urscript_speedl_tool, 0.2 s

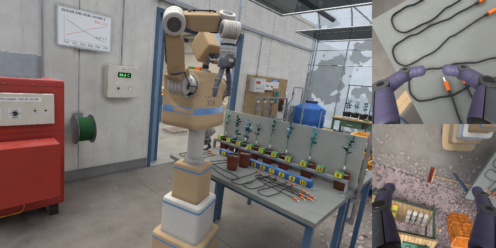R 147 43 958, 0 100 0, 50 0 86, 126, tips 0 -74 146, 0 74 147. L 164 527 1791, -12 82 56, 98 1 20, 24, tips 0 21 130, 0 -20 131. Base. Camera 625, 2 18 98, 100 -9 0

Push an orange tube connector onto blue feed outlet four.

speedl(in_tool([-0.002, 0.001, 0.000, 0.00, 0.00, 0.00]), a=5) # right
rq_move(0) # right
set_thumb([0.000, 0.000, 0.000]) # right
set_index([0.000, 0.000, 0.000]) # right
speedl(in_tool([-0.001, 0.002, -0.001, 0.00, 0.00, 0.00]), a=5) # left
rq_move(206) # left
set_thumb([0.000, 0.000, 0.000]) # left
set_index([0.000, 0.000, 0.000]) # left
set_base([0.018, -0.011, -0.09])
